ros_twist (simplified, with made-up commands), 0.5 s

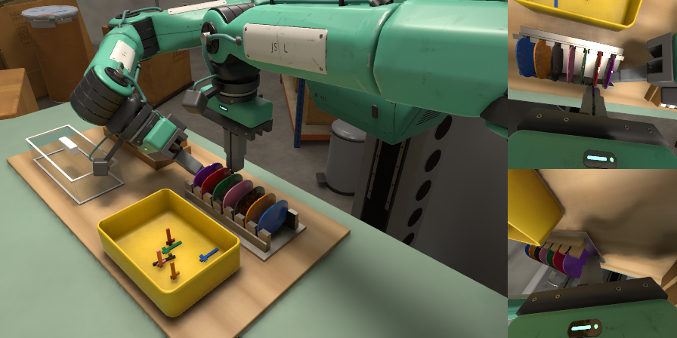R 489 3 894, -57 46 -69, -8 -86 -51, 0. L 453 44 931, 0 -4 -100, 20 -98 4, 2. Camera 732 488 1267, -48 -68 -56, -82 58 0

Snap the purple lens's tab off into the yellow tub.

right_twist: {linear: {x: 0.012, y: -0.067, z: 0.149}, angular: {x: 0.00, y: 0.00, z: 0.00}}
right_gripper: {position: 0.000}
left_twist: {linear: {x: 0.196, y: 0.045, z: 0.025}, angular: {x: 0.00, y: 0.00, z: 0.00}}
left_gripper: {position: 0.000}
